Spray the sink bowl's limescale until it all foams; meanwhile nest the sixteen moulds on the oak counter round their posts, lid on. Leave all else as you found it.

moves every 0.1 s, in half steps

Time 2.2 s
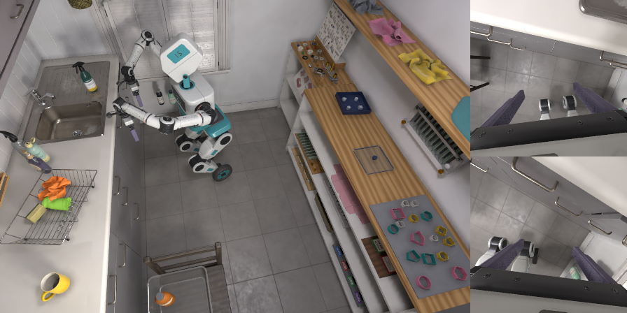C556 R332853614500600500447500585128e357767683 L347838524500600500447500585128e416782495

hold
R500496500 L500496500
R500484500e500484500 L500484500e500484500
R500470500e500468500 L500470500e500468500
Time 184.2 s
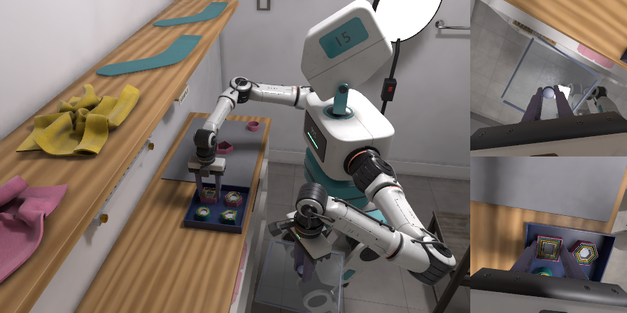C537 R468741508500600500598500480058e500662575 L537706394501600500460500592029e602671377

R500512500
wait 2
R500502500500500500510
R500502500500500500509
hold
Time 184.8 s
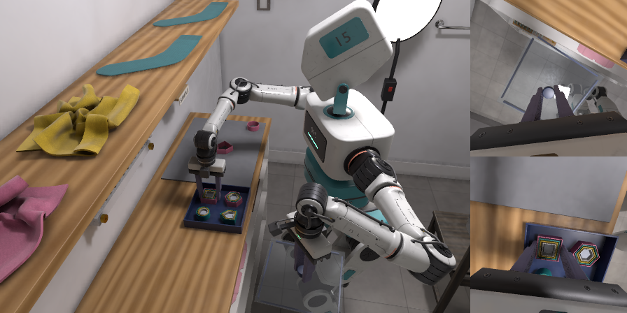C537 R468742508500600500598500480060e500663575 L537706394501600500460500592029e602671377

hold
hold
hold
R500480500
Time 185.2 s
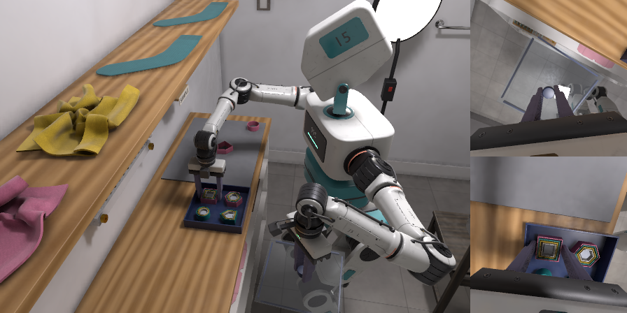C537 R468742508500600500598500480067e500663575 L537706394501600500460500592029e602671377

R501446502
R512432530500492500500
R530444576499480498500
R543464612499472498500
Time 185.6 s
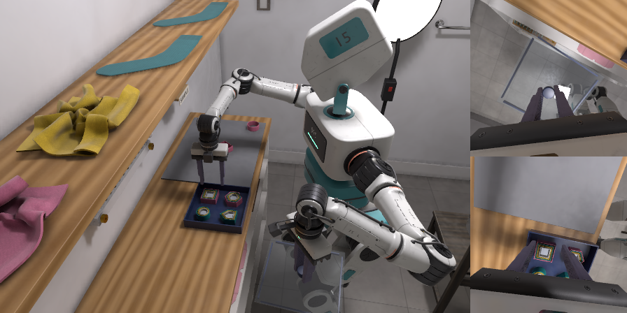C537 R472730519500600500599500490067e502657584 L537706394501600501460500592029e602671377

R548484625499470498500e538488627
R551498626501468497500e548498625
R552502628501468497500e557510619
R552502630502468499500e568516615
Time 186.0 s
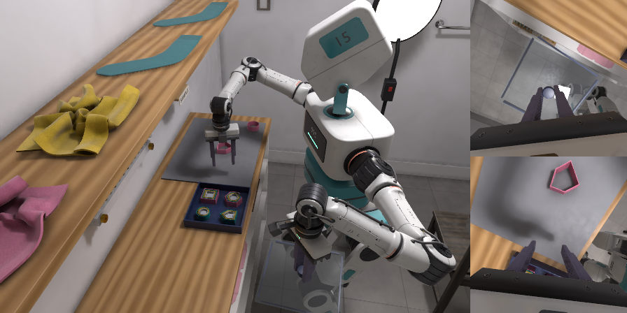C537 R483728546500600499599500514067e512656612 L537706394501600501460500592029e602671377

R552502628502468499500e581518611
R552500628501468497500
R550502629501468497500
R550502629502468499500
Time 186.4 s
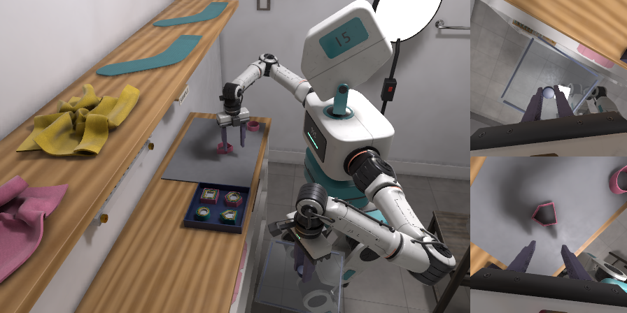C537 R494729574500600499593501537067e532662635 L537706394501600501460500592029e602672377

R552502628504468498500
R550500629504468498500
R550500629502470499500
R552502630502470499500
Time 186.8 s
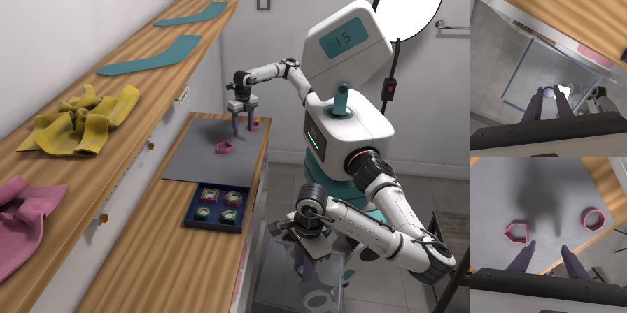C537 R504728601499600499582501557067e558673648 L537706394501600501460500592029e602672377

R552502630503468497500
R547506621503470497500e590550503
R540512607502474499500e576538496
R534516586502480499500e568514496
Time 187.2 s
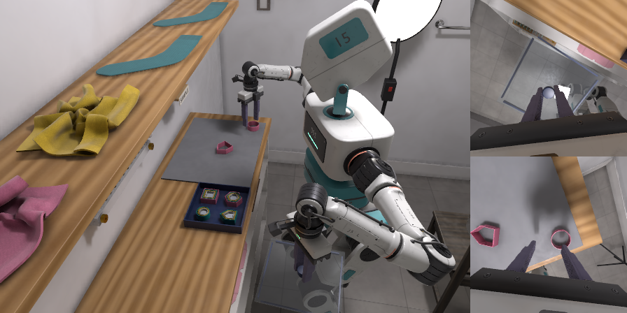C537 R514730625500600499568501573067e580684650 L537706394501600500460500592029e602672377

R526516563504486498500e546494496
R514512538504492498500e525492498
R504504516502496499500
hold
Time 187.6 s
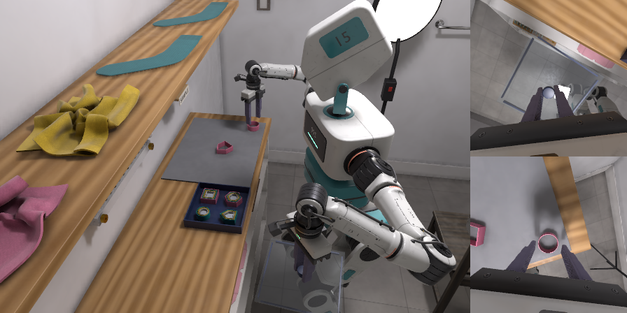C537 R516732632501600500564500577067e587683650 L537706394501600500460500592029e602671377

hold
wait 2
R498522501
R496542500501502502500
R497546499
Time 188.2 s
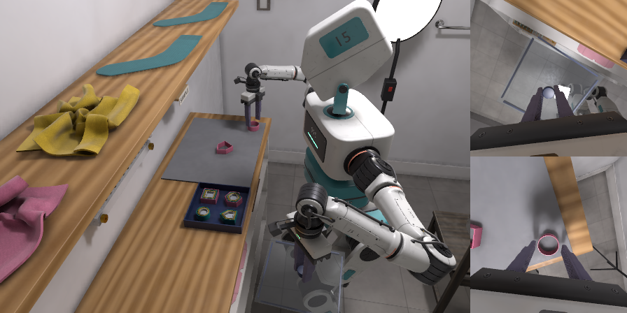C537 R516736632500600500564500577067e588683649 L537706394501600500460500592029e602671377

R500536500
R500520500
hold
hold
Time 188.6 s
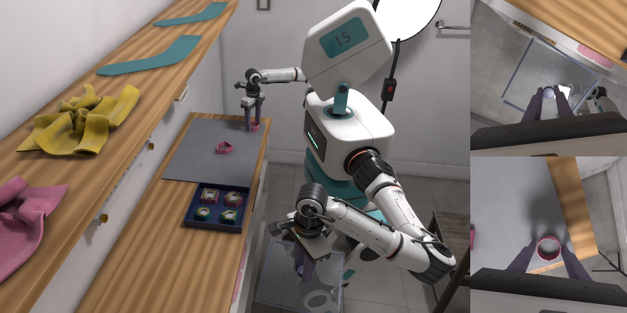C537 R516741632500600500564500576067e588682649 L537706394501600500460500592029e602671377

hold
R500500500500500500488
hold
hold
hold
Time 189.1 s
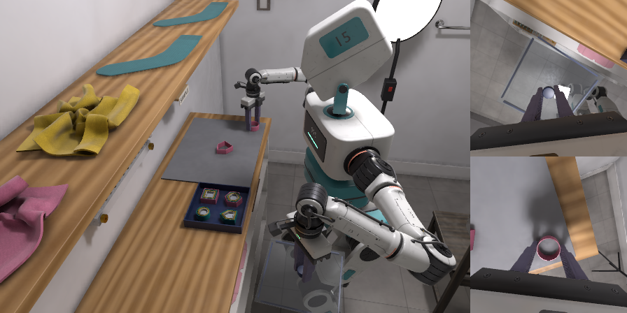C537 R516741632500600500564500576058e588682649 L537706394501600500460500592029e602671377

R500482500
R499450498500500500497
R489436470500502500500
R473446427500506500500e436486507
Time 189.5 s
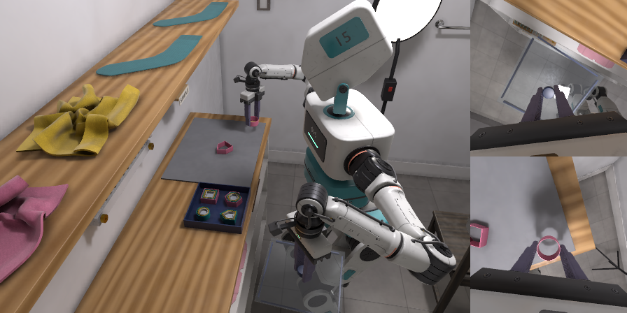C537 R514731627499600500565500576057e586681650 L537706394501600500460500592029e602671377

R460466395500510500500e414480506
R456486380497512499500
R457496377497512499500
R457502377498512501500
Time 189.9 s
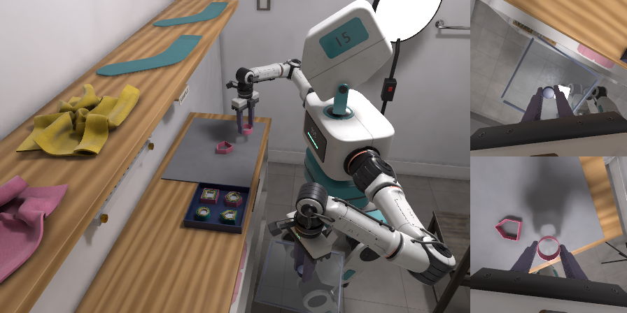C537 R506728605500600500571500571057e564675650 L537706394501600500460500592029e602672377

R454502376498512501500
R456502375498512501500e382462456
R454502376498512501500
R453500377498512501500
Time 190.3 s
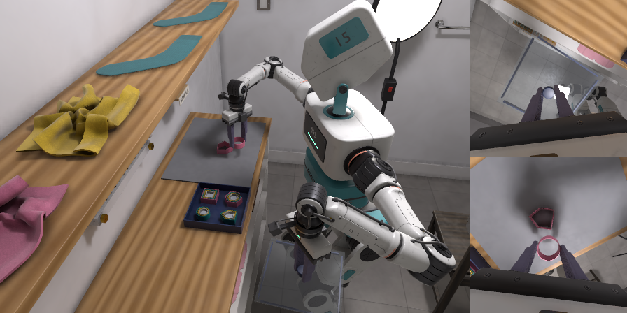C537 R495728575500600501578499563057e538667640 L537706394501600500460500592029e602671377

R454500376497512499500
R454500376498512501500
R454502376498512501500e414478404
R454502376496512502500e426478397
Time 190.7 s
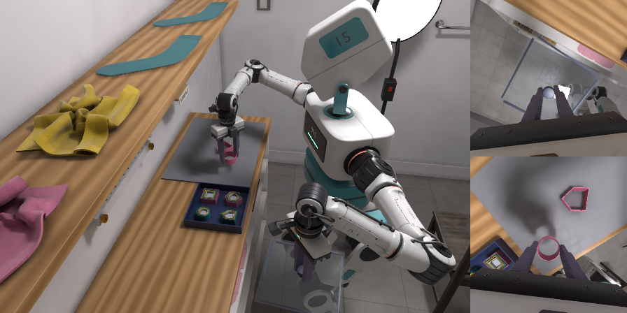C537 R486728548501600501583499556057e516662620 L537706394501600500460500592029e602671377

R453500377497512503500
R453500377499512503500
R453500377498512501500
R453502377496512502500
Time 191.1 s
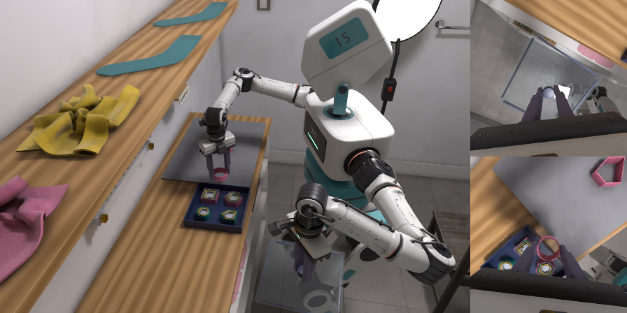C537 R477728521501600501588499548057e503660594 L537706394501600500460500592029e602672377

R453502377497512503500
R451502378499512503500
R454506385499512503500
R461512401499510503500
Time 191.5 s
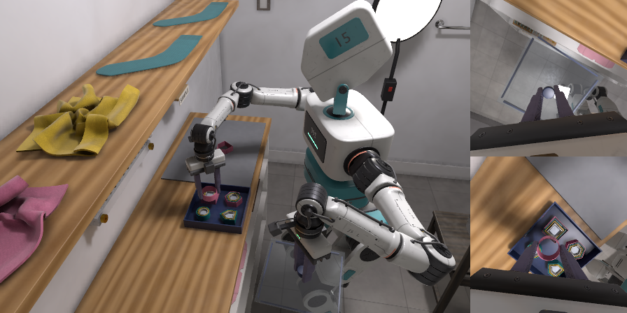C537 R468729495501600501592499540057e500662565 L537706394501600500460500592029e602672377

R466516425499508503500
R474518448497506503500
R483514470
R489506489
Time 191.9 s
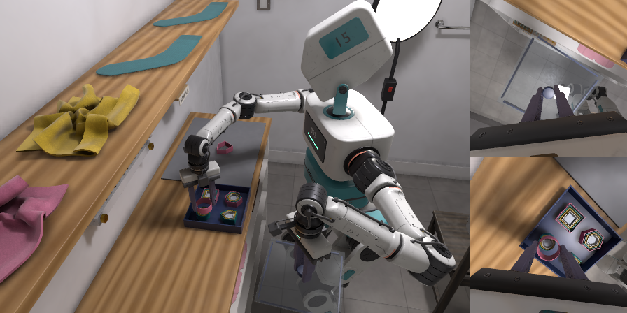C537 R464732485500600500593500537057e503665550 L537706394501600500460500592029e602672377

hold
hold
hold
hold
hold
